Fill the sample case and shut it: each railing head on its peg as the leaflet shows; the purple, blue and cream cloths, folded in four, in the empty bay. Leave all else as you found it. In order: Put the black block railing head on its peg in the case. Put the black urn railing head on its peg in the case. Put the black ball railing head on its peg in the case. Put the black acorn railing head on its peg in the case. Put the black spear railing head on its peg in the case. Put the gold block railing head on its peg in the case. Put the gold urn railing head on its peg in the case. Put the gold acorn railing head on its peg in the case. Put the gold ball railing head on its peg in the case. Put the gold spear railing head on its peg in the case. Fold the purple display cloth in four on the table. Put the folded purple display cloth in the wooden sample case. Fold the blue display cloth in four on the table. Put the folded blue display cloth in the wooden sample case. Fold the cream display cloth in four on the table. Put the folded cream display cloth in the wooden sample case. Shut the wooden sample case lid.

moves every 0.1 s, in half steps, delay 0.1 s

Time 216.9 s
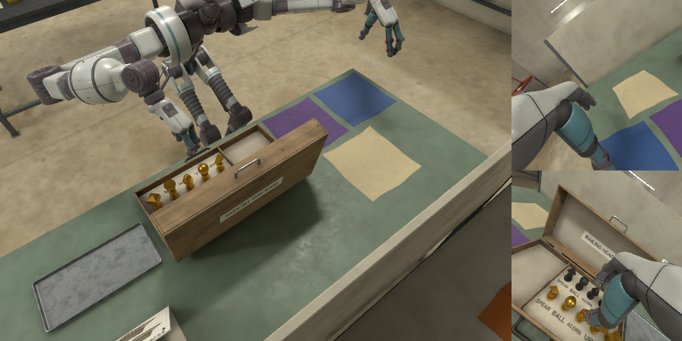C553 R435708439500600500569500427056t521520653i530596655m506597654e314687495 L612687541500600500438500579119t522514652i530370654m506370654e600699655

R484502485 B501514498
R484502485 B501514498
R482498486500498500500 B501513497
R485498487 B501513497
R484500485 B502513498
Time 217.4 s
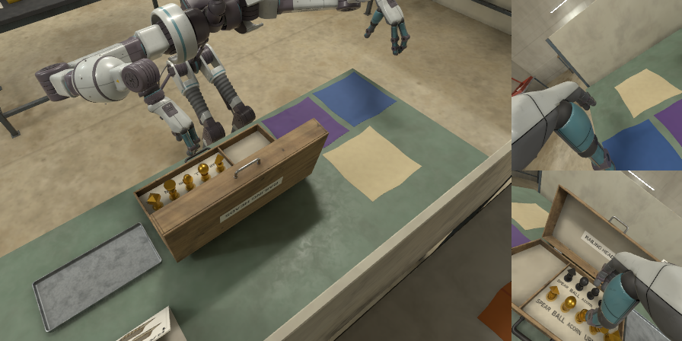C553 R435708439501600500569500427056t521520653i530596655m506597654e317689501 L618687544500600500439500579119t522514652i530370654m506370654e607699657

R484502485 B502512498
R487500487 B501512497
R485500487500498502500 B501512497
R485498489 B501512498
R487500489 B501511498
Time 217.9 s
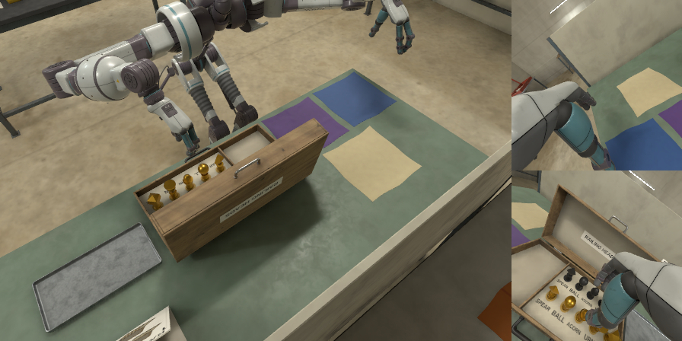C553 R435708439500600500569500427056t521520653i530596655m506597654e321690507 L623687545500600500440500580119t522514652i530370654m506370654e613699659

R487502489 B501511498
R487500489 B501510498
R488500491 B501510498
R488500491498498500500 B501510498
R488500491 B501509498
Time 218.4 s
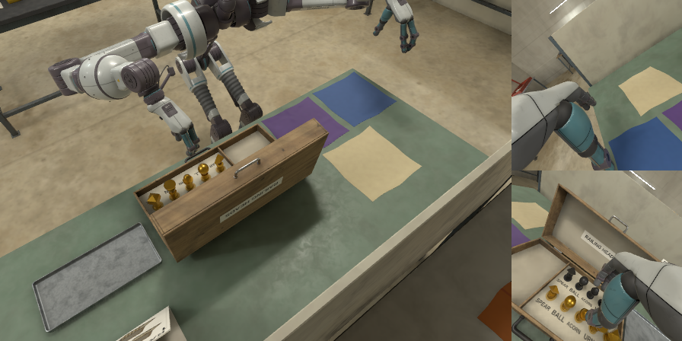C553 R435708439500600501568500427056t521520653i530596655m506597654e324691511 L627687547500600500440500580119t522514652i530370654m506370654e618699661

R489500490 B501509499
R489500490 B501509499
R489500490 B501508499
R490500492 B501507498
R490500492 B501507498
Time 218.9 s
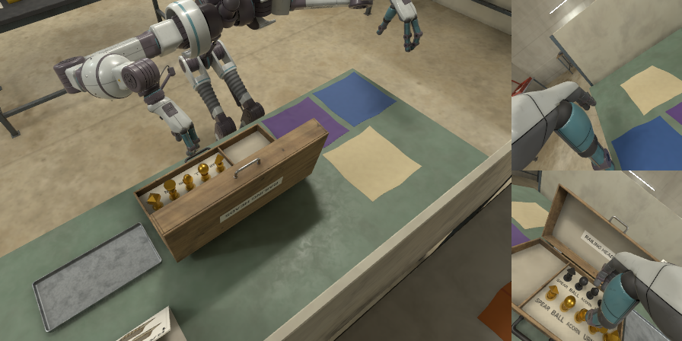C553 R435708439500600500569500427056t521520653i530596655m506597654e327692515 L631687548500600500441500581119t522514652i530370654m506370654e622699662

R492500492 B500507498
R492500494 B500507499
R493500496500498500500 B501506499
R493500496 B501506499
R494500493 B500505499
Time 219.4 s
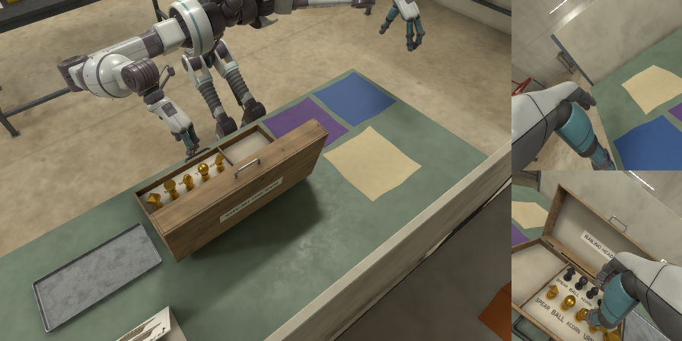C553 R435708439500600500569500427056t521520653i530596655m506597654e329693518 L633686549500600500441500581119t522514652i530370654m506370654e625699663

R494500493 B500505499
R495500495 B501504499
R495500497 B501504500
R497500497 B500504500
R497500497 B500503499
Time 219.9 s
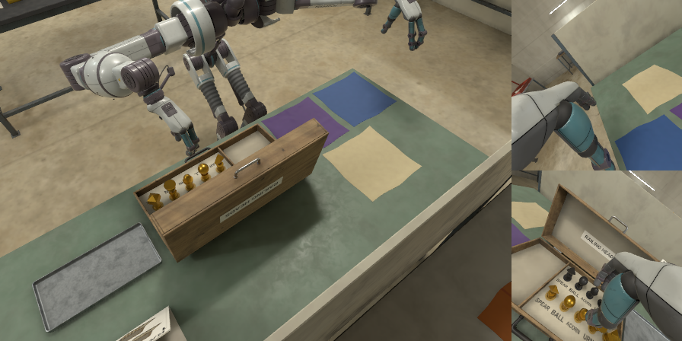C553 R435708439500600500569500427056t521520653i530596655m506597654e330693520 L635686550500600500441500581119t522514652i530370654m506370654e628699664

R495500497 B500502499
B500502500
hold
R500500500 B500502500
hold
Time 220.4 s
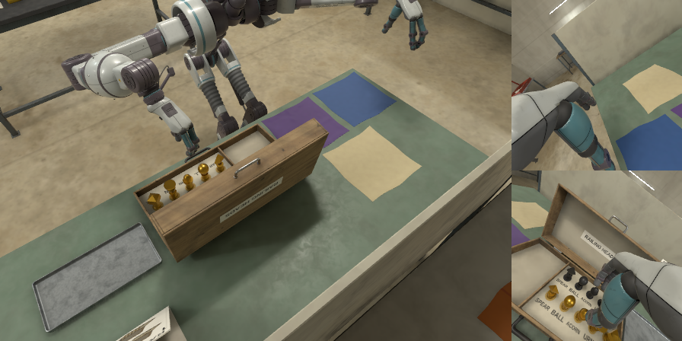C553 R435708439500600500569500427056t521520653i530596655m506597654e331693521 L636686550500600500442500581119t522514652i530370654m506370654e629699664

hold
R500498498
R498500499
hold
hold
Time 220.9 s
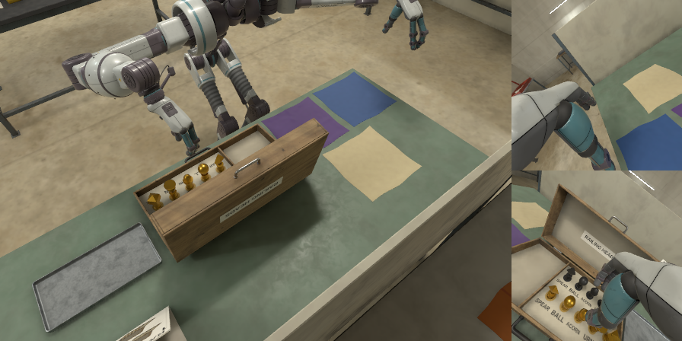C553 R435708439500600500569500427056t521520653i530596655m506597654e331693521 L636686550500600500442500581119t522514652i530370654m506370654e629699664

hold
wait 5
R499502502
R499502502500502500500
R498502500
R498502500
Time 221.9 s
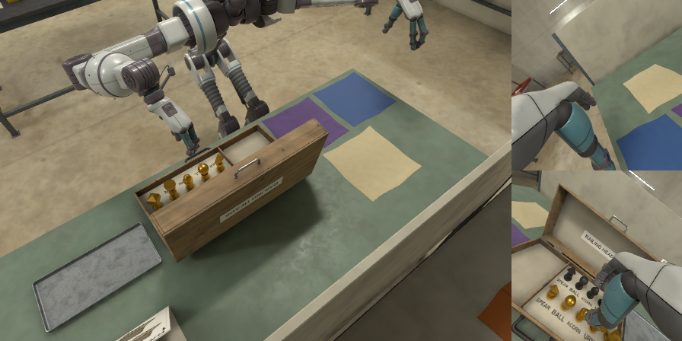C553 R435708440500600500568500427056t521520653i530596655m506597654e331694521 L636687550500600500442500581119t522514652i530370654m506370654e629699664

R499502502500502500500
R499502502
R499502502502502500500
R499504502
R499504502500502500500
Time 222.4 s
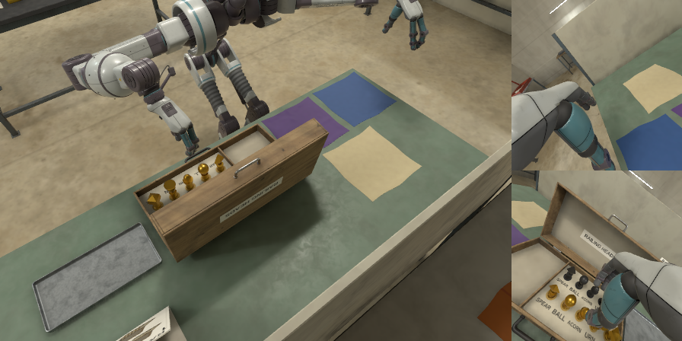C553 R434709440500600500567500426056t521520653i530596655m506597654e331694522 L636687551500600500442500581119t522514652i530370654m506370654e629699664

R499504504500502500500
R499502504500502500500
R499504504502502500500
R499504504502502500500
R501506504502504500500
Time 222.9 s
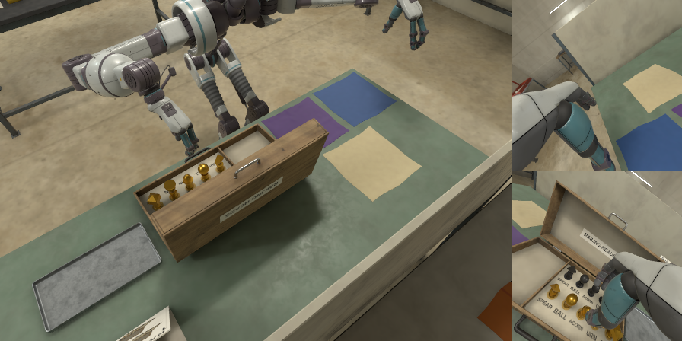C553 R434710441500600501566500425056t521520653i530596655m506597654e330695522 L636687551500600500442500581119t522514652i530370654m506370654e629699664

R501506504
R501506504500502500500
R501504504500502500500
R501504506502502500500e499504502
R503506505502502500500e499506502
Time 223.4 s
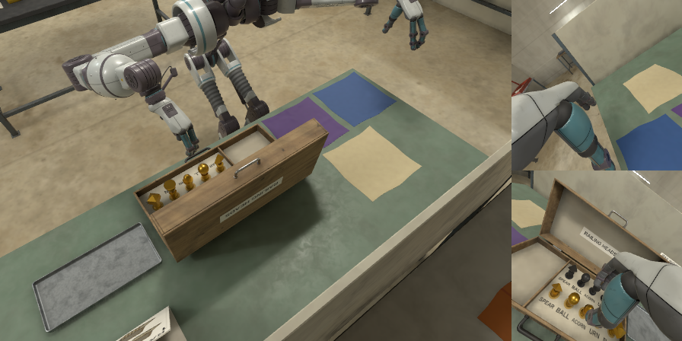C553 R434711442501600502564501423056t521520653i530596655m506597654e330696523 L636687550500600500442500581119t522514652i530370654m506370654e629699664

R505506505500502498500e499504502
R505506505500504498500e499502502
R506506507e500502500
R506506507502502500500e500502500
R508506506502502500500e500500500
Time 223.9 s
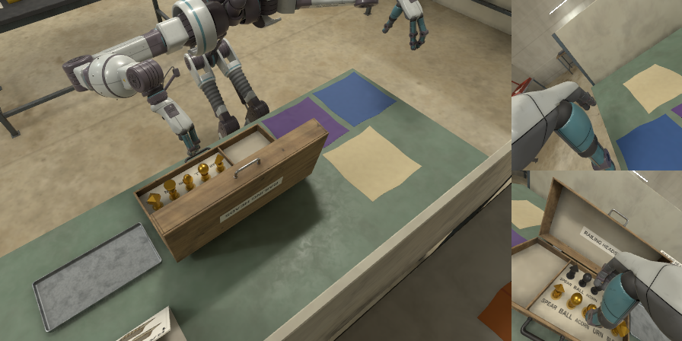C553 R436713444502600502562501421056t521520653i530596655m506597654e330697523 L636687551500600500442500581119t522514652i530370654m506370654e629699664

R508506506502502500500e500500500
R510506506e500500500
R510506508502502500500e500498500
R512504507e500498500
R512504507e500498500
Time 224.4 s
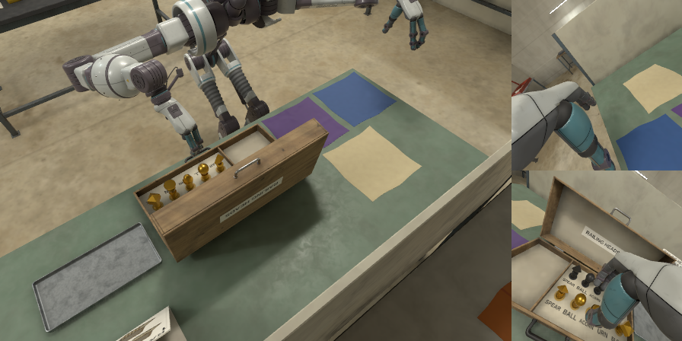C553 R438715446502600504560502420056t521520653i530596655m506597654e330697523 L636686550500600500442500581119t522514652i530370654m506370654e629699664

R512506507500502498500e501498498
R514506507e501496498
R514506507e503496497
R514504507502500500500e503494495
R514504507e519558477
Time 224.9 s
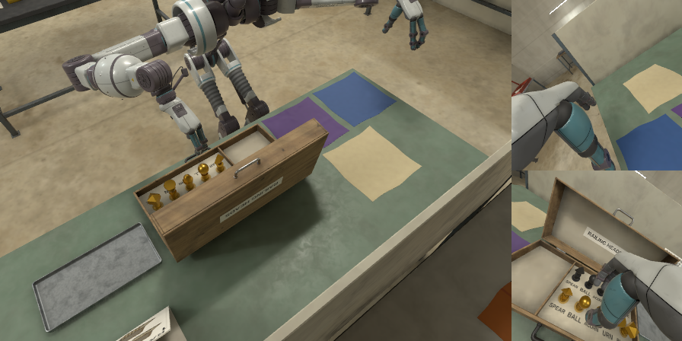C553 R441716448503600504559501419056t521520653i530596655m506597654e330696522 L636686550500600500442500581119t522514652i530370654m506370654e629699664

R516502509e523560474
R525502511500500498500e524562472
R540506515e531560464
R554506518e536550459
R564500520e537542456
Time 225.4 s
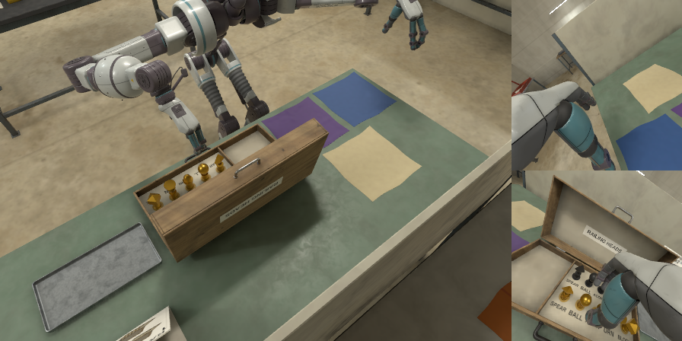C553 R440717448504600505558502418056t521520653i530596655m506597654e330698523 L636687551500600500442500581119t522514652i530370654m506370654e629699664

R571500523e542538451
R576500526e546532448
R580498527e546524448
R581494529e547516448
R581494529497496503500e547508448
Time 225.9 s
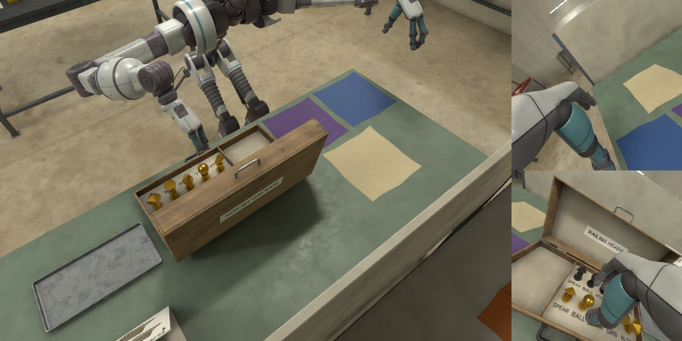C553 R443718449504600506557502418056t521520653i530596655m506597654e331702521 L636686550500600500442500581119t522514652i530370654m506370654e629699664

R579494529e544508451
R574490526e539498456
R567488525495496503500e540494458
R561488523e535490463
R552492521e526486471
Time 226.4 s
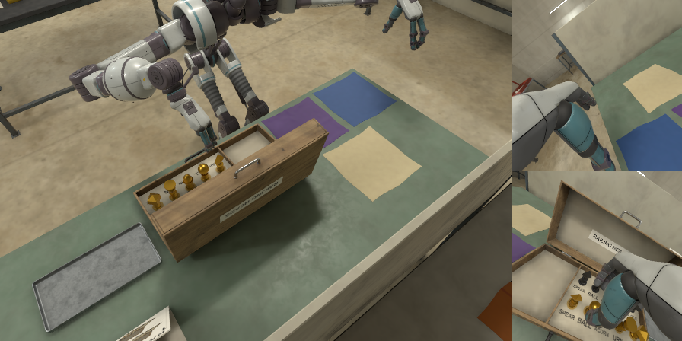C553 R450717452504600505558502419056t521520653i530596655m506597654e335704517 L636686550500600500442500581119t522514652i530370654m506370654e629699664

R541490517497498503500e523482476
R528492514497500503500e515486484
R519494510e510490489
R512498507e503496495
R510498506e505498495
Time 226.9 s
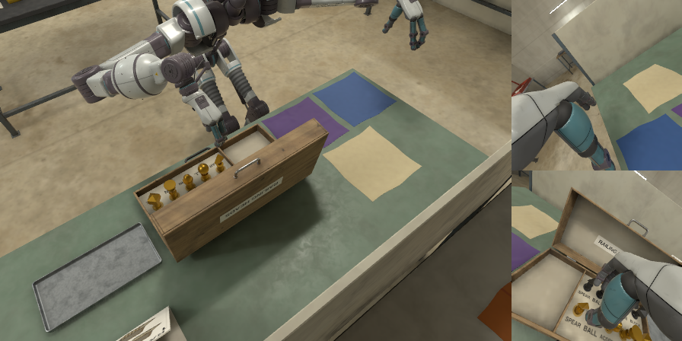C553 R458716456502600502559501419056t521520653i530596655m506597654e340701512 L636687551500600500442500581119t522514652i530370654m506370654e629699664

R509498504498500500500e507492494
R509496504e501490498
R507496504498500500500
R505498505
R505500503
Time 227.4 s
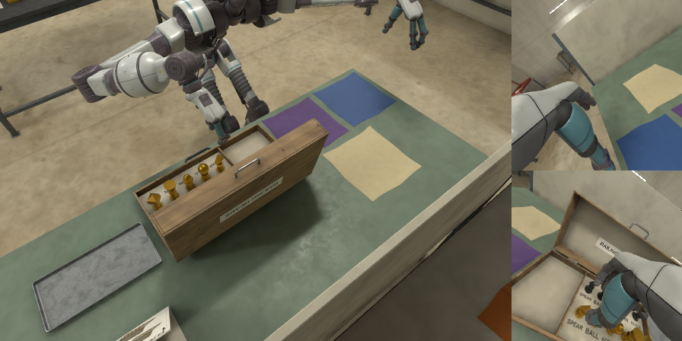C553 R461715457501600501559500419056t521520653i530596655m506597654e341700511 L636687551500600500442500581119t522514652i530370654m506370654e629699664

R505498503e501496498
R505498503499500502500e501490498
R505498503
hold
R502500501
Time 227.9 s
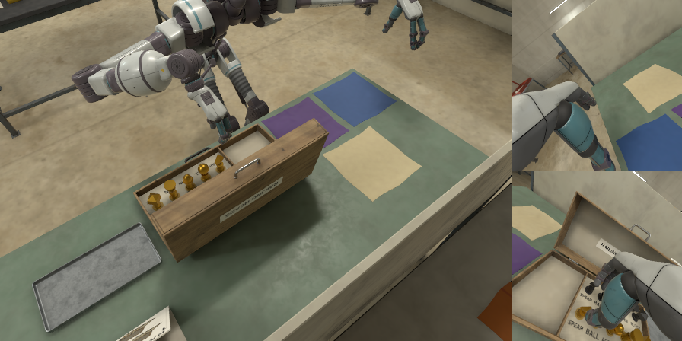C553 R462714458500600500559500419056t521520653i530596655m506597654e342699510 L636686550500600500442500581119t522514652i530370654m506370654e629699665

hold
hold
hold
hold
R512500507t500499500i500501500m500501500 L489508496t500498501i500502501m500503500
R524502515 L475516489t500494501i500506501m500506500
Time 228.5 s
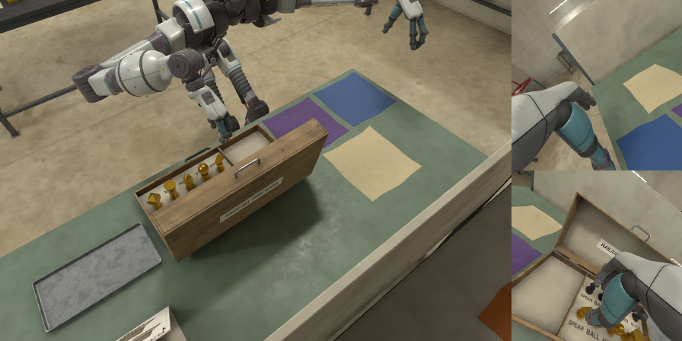C553 R463714458500600500559500419056t521520653i530596655m506597654e342699510 L636687550500600500442500581119t522514652i530370654m506370654e629699665

R538506522 L459526483t500491501i500509501m500509500
R550508529e531502472 L446534480t500490501i500510500m500511500
R562510537 L433542475t500490500i500510500m500511500
R572508543 L423546471t500489500i500510500m500511500
R578510545 L421548469t500489500i500510500m500511500
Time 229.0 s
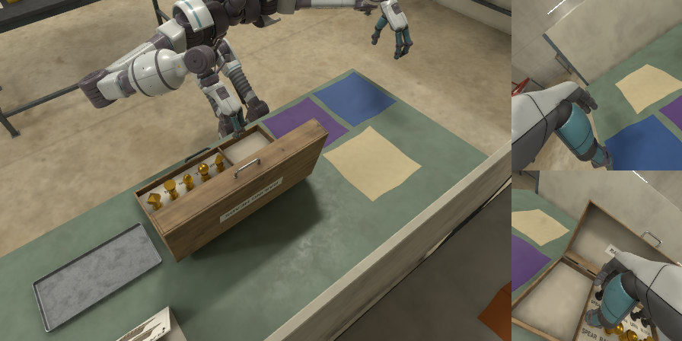C553 R475716466500600500559500419057t521519653i530597655m506597654e350700503 L622695545500600500441500581095t522500653i530385655m506384654e629702661

R579510547 L419552468t500489500i500511500m500511500e499516467
R579512547 L419552470t500489500i500511500m500511500e498516466
R579510547 L419548470t500490500i500510500m500505500e496518458
R579510547 L419548470t500495500i500503500e493520450
R579510547 L419550468t500502500m500501500e492522448
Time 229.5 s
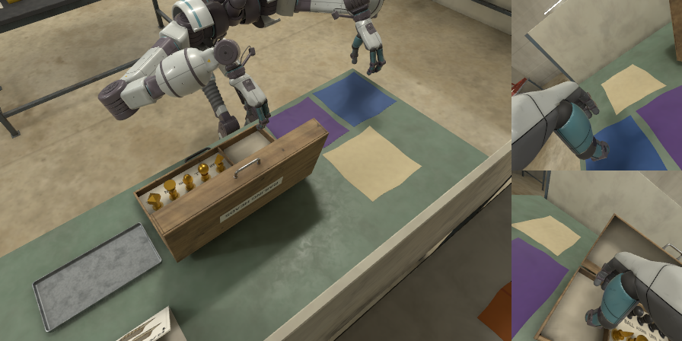C553 R497719479500600500558500419057t521519653i530597655m506597654e370704491 L600709536501600500441501581064t522484653i530401655m506399654e628707652

R579512547 L419552470t499500500i500501500m500504500e492522448
R577516548e585506470 L421552469t500499500m500501500
R572530543e575510477 L421552469t500487499i500509499m500503499
R562546535 L424556473t500499500i500501500m500501500
R545570525 L433568477t500498500i500501500
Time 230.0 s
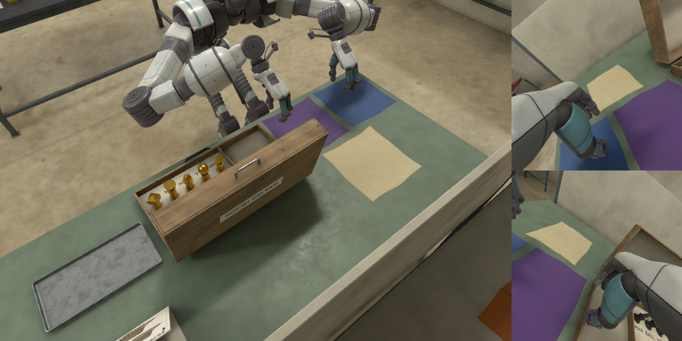C553 R517725492499600500558500419057t521519653i530597655m506597654e394706482 L579723528500600500441500581055t522478653i530406654m506401654e626713637

R530582514 L444576480t500504500i500497500m500501500
R518588506e499540504 L462586486m500501500
R511584504 L476590493
R509574504 L487584499i500499500e495540515
R507562504 L494572501e498532517
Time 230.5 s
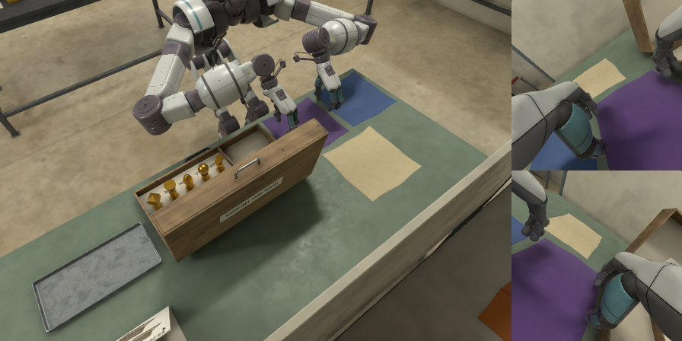C553 R523746495499600500558501419057t521519653i530597655m506597654e399716482 L568745523500600500442500581058t522481653i530403654m506403654e622725630

R504544501 L498552500e497524513
R502530501 L498534500e498518511
R502512500 L498518500
R500506500
R500500500
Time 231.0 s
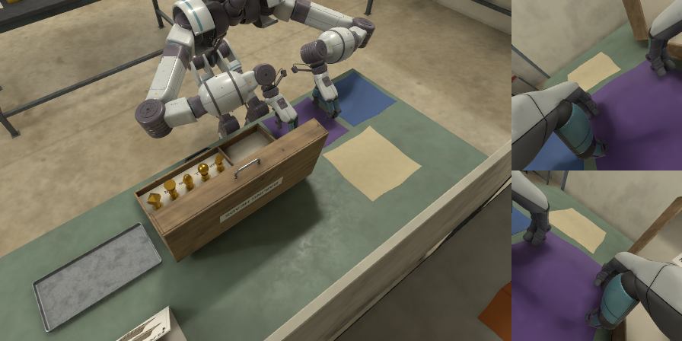C553 R524755495500600500558500419057t521519653i530597655m506597654e399721483 L567755524500600500442500581058t522481653i530403654m506403654e621731633

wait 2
R500504500 L500502500
R500508500 L500506500
R500512500 L500512500
R500514500 L500514500
R500516500 L500516500
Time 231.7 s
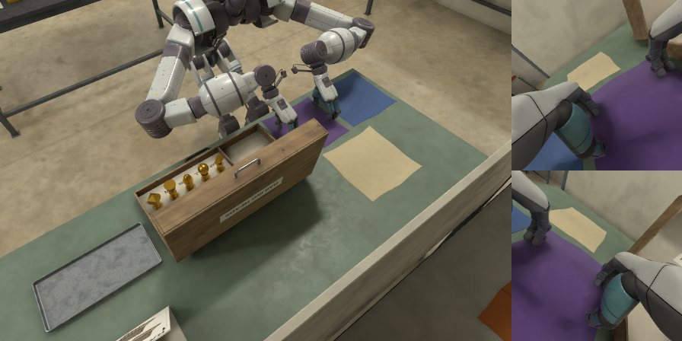C553 R524757495500600500558500419057t521519653i530597655m506597654e399722483 L567757524500600500442500581058t522481653i530403654m506403654e621731633

R500514500 L500516498
R500512500 L500512498
R500510500 L498512500500500502500
hold
Rt500499500
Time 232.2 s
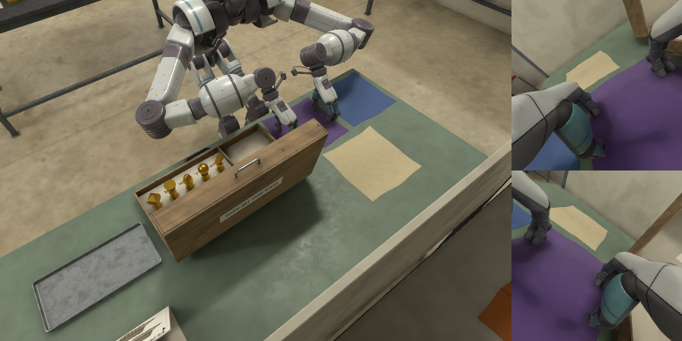C553 R524759495500600500558500419057t521520653i530597655m506597654e399724484 L567759523500600499441501581058t521481653i530403654m506403654e621733633

Lm500500501
Ri499501500
hold
Rt500498500 Lt501500501
Rt500501500i500498500m500499500 Lt500498501i500501501m500501501
R500508498498500499500t500505500i500495500m500495500 L500510500500500500500t500495500i500505500m500504500
R500508500495500497500 L500508500498500499500m500505500
Ri500494500m500495500 Lt500495500i500506500m500505500
Ri500494500m500496500 Lt501495500i500505500m500505500
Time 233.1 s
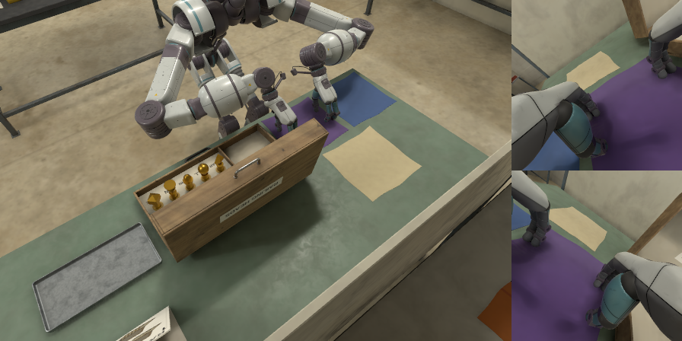C553 R524759495501600499558499419051t521521653i529592655m506593654e398724484 L567758524501600499441502581052t521479653i530407654m506407654e621733634

Rt501504500i500494500m500496500 Li500505500m500505500
Rt501505500i500494500m500496500 Lt501495500i500505500m500505500
Ri500494500m500496500 Lt501495500i500505500m500505500
Rt501506500i500494500m500496500 Lt500494500i500505500m500505500
Ri500494500m500496500 Lt500494500i500505500m500505500
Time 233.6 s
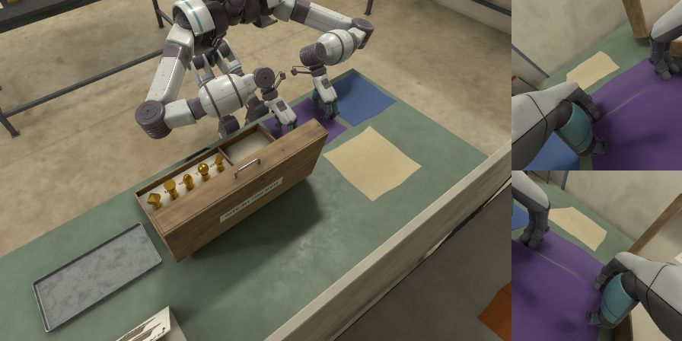C553 R524759495501600499558499419042t521523653i529583655m506587654e398724484 L567758524500600499441501581042t521477654i530415655m506414654e621733634

Rt500506500i500494500m500496500 Lt500494500i500505500m500505500
Rt500506500i500494500m500496500 Lt501493500i500505500m500505500
Rt500506500i500494500m499496500 Lt501493499i500505500m500505500
Rt501507500i500494500m499496501 Lt501492499i500505500m500505500
Rt501507499i500493499m500496500 Lt500493500i500505500m500505500
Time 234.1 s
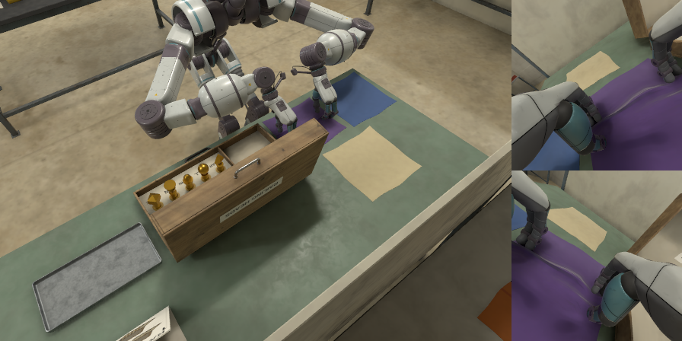C553 R524759495501600499558499419030t521527654i529574655m506581654e398724484 L567758524500600499441501581029t521471653i529422655m506422654e621733634

Rt501508500i500493500m500495500 Li500505500m500505500
Rt500507500i500494500m500494500 Lt500495500i500506500m500505500
Rt500506500i500494500m500495500 Lt500493500i500506500m500505500
Rt500507500i500493499m500495500 L501510498t500492500i500506500m500505500
Rt500508500m500494500 Lt500492500i500506500m500505500
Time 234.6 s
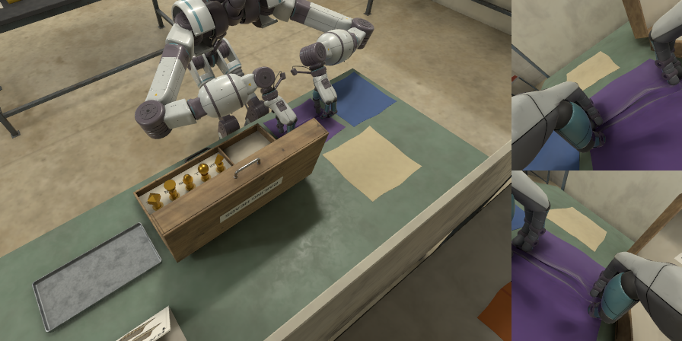C553 R524759495501600499558498419015t521534654i529565655m506573655e398724484 L567758524500600499441501581016t521466654i529431655m506429655e621733634

Rt501508500 Lt500491499i500506500m500505500
Rt501509499m500494499 Lt501491499i500507499m500505500
Rt500509499m500494499 Lt501491499m500505500
Rt500508499m500495500 Lm500505500
Rt500507500m500495501 Lt500493500
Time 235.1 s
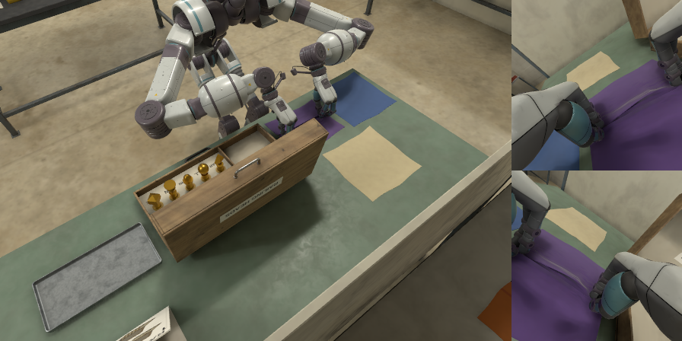C553 R524759495501600498558498419001t521542654i529561654m506565654e398724484 L567758524501600498441502581000t521457654i530438655m506437655e621733634

Rt500503499m501500500 Lt500493500
Rt501513496i500492497m501497498 Lt501488496i500507497m500504498
Rt502523492i499485494m501493496 Lt502478492i499513495m500508496
Rt503530489i499481492m500490496 Lt503470488i499518492m501511494
Lm501510495
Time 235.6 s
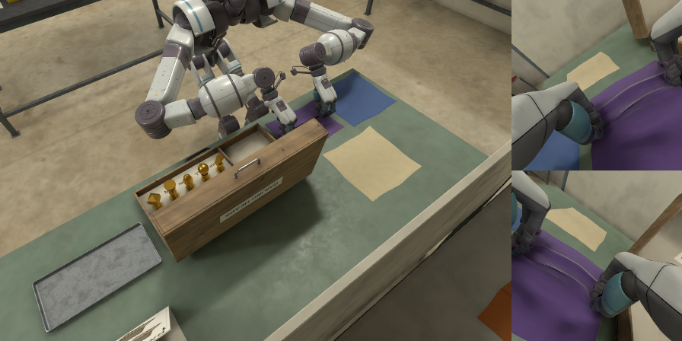C553 R524759495501600498558498419000t521545654i529562655m506562654e398724484 L567758523501600498441502581000t521453654i529440654m505439655e621733634

Lt503472489
R500510498
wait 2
R500504498 L502504500
R500498498 L502498500
R500488498 L502488500
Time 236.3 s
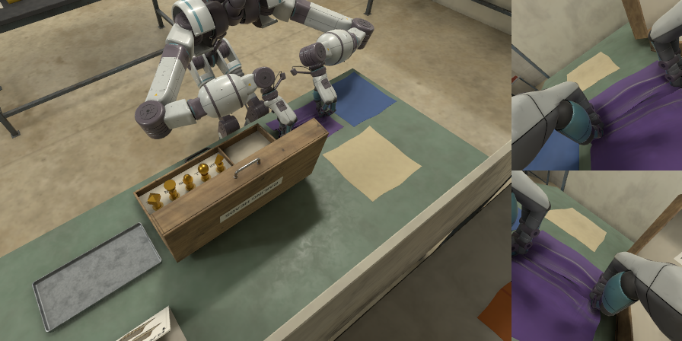C553 R524759495501600498558498419000t520550653i529558653m505559653e398724484 L567758523501600498441502581000t520453654i529442653m505439655e621733634

R500478500e499484496 L502478500
R500468502 L500470500
R500462502 L498466500e504478491
R500462500 L500462500
R500462498 L500460500
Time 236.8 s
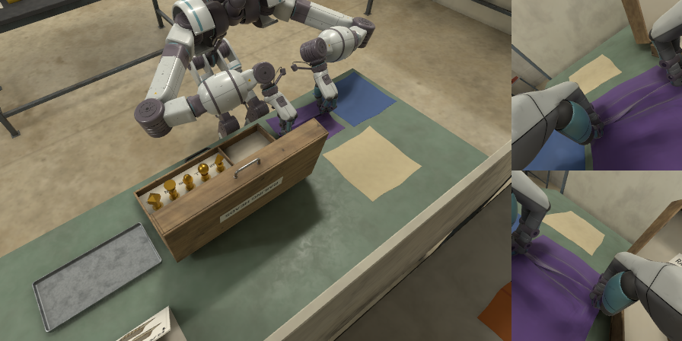C553 R524753495501600498558498419000t519550652i529559654m505559654e399720483 L567752523501600498441502581000t520453654i529442653m505440654e621730632

R500462500 L500464500
R500464500 L500464500
R500468500 L502468500
R500472500e501482496 L500474500
R500480500 L500482500
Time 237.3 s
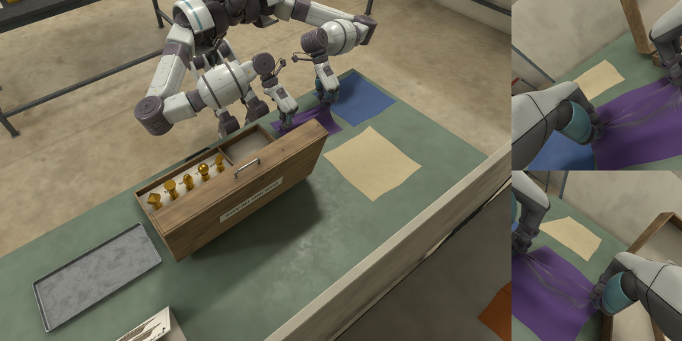C553 R524743495501600498559498419000t519550652i529559654m505559654e401716482 L567742523501600498441502581000t520453654i529442653m505440654e622725630

R500488500 L500488500
R500494500 L500494500
hold
hold
hold
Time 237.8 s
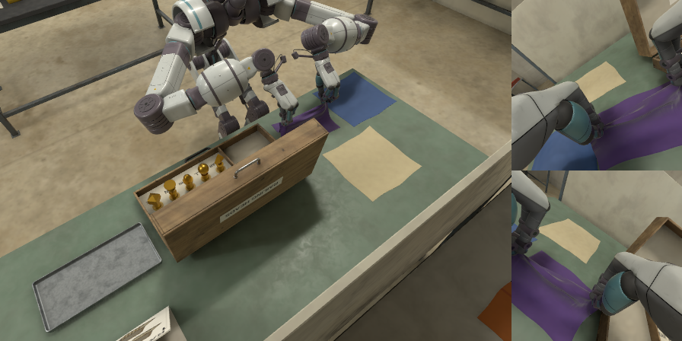C553 R524739495501600498559498419000t519550652i529559654m505559654e401714481 L567739523501600498441502581000t520453654i529442653m505440654e622724629

R500494500 L500496500
R500488500 L500488500
R500480500 L502480500
R500474498 L502474500e503480495
R500466498 L500466500
R500462500 L500460502
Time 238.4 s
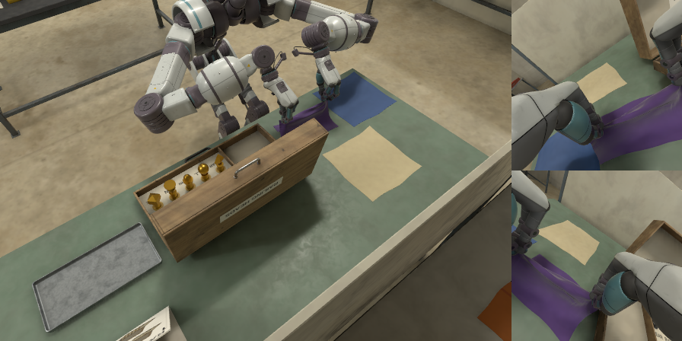C553 R524736495501600498559498419000t519550652i529559654m505559654e402713481 L567735523501600498441502581000t520453654i529442653m505440654e622721628

R498460500m501496497 L500460502
R498462499e503476497 L502460500e503462493
R500466500 L500466500e506452501
R500470500t504510497i500498498m500502500 L500472502e504458501
R500480500t504511497i500497498 L500480502e505476503
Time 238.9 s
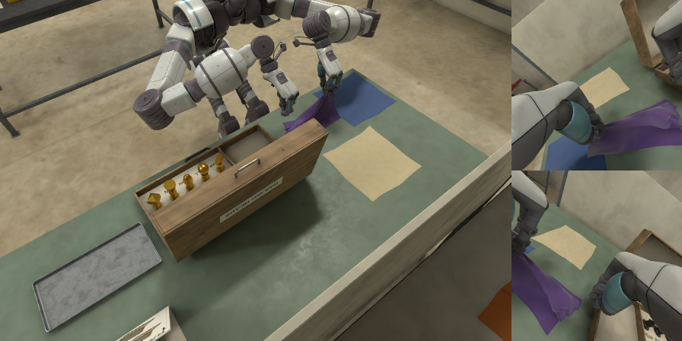C553 R524725495501600498559498419000t519550652i529559654m506559653e403707480 L567725524501600498441502581000t520453654i529442653m505440654e623713626

R500486498t504513496i500496497m500500499 L502486500
Rt504512496i500496497m500500499 L501492498
R500498500t503506498i500500499m500501500
Rt502501499i501502500m500502501
Rt502499500i500501500m500502501
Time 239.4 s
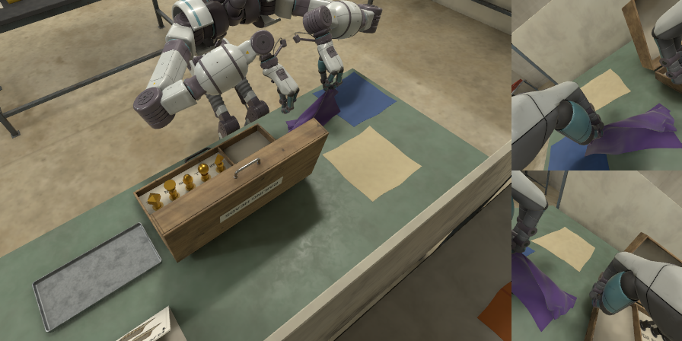C553 R524722495501600498559498419000t519551652i530562654m506562653e404706480 L567722524501600498441502581000t520453654i529442653m505440654e624709626

Rt501499500
hold
hold
R503506503500494500500t501500500
R504510509500490500500t501496500i500505500m500505500
R506516515500484500500t501489501i501511501m500511501
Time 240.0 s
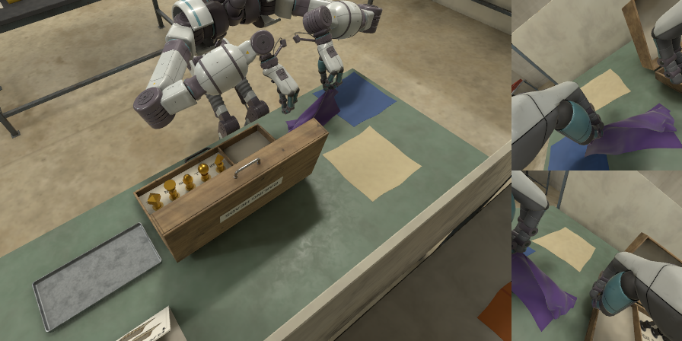C553 R524722495501600498560498420000t519550652i530564654m506564654e404706480 L567722524501600498441502581000t520453654i529442653m505440654e624709626

R508522519500478500500t501485501i501512500m500516500
R511528522500472500500i500514500
R512532524500468500500
R512532526500466500500i499505500
R512534526502466500500t501500500
